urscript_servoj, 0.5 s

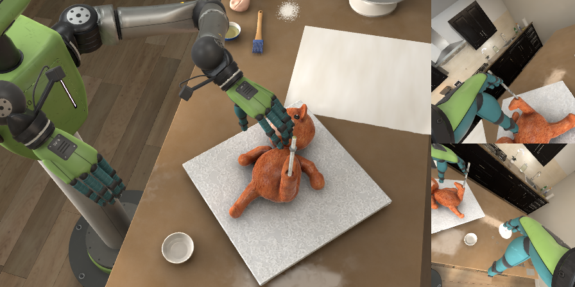R joints 137 43 -93 111 100 -89 64, 443 -127 422, 0 0 -100, 100 8 0, 96, tips 15 -12 123, 21 106 124, 4 106 125, -13 107 122, -28 104 102. L joints 80 46 -56 106 50 -77 43, 635 188 302, 34 -5 -94, -93 15 -34, 96, tips 15 12 123, 21 -105 124, 4 -107 125, -12 -107 122, -28 -104 102. Camera 916 -314 1183, -35 41 -84, 83 55 -8
servoj([2.3934, 0.7541, -1.6183, 1.9410, 1.7378, -1.5468, 1.1211]) # right
rq_move(0) # right
set_thumb([0.015, -0.012, 0.123]) # right
set_index([0.021, 0.106, 0.124]) # right
set_middle([0.004, 0.106, 0.125]) # right
set_ring([-0.013, 0.107, 0.122]) # right
set_little([-0.028, 0.104, 0.102]) # right
servoj([1.4005, 0.7984, -0.9744, 1.8473, 0.8686, -1.3395, 0.7513]) # left
rq_move(0) # left
set_thumb([0.015, 0.012, 0.123]) # left
set_index([0.021, -0.105, 0.124]) # left
set_middle([0.004, -0.107, 0.125]) # left
set_ring([-0.012, -0.107, 0.122]) # left
set_little([-0.028, -0.104, 0.102]) # left

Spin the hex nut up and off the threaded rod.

servoj([2.3922, 0.7541, -1.6187, 1.9399, 1.7369, -1.5464, 1.1198]) # right
servoj([1.4249, 0.7234, -1.0082, 1.8069, 0.8360, -1.3531, 0.7811]) # left
set_index([0.021, -0.106, 0.124]) # left
set_ring([-0.013, -0.107, 0.122]) # left
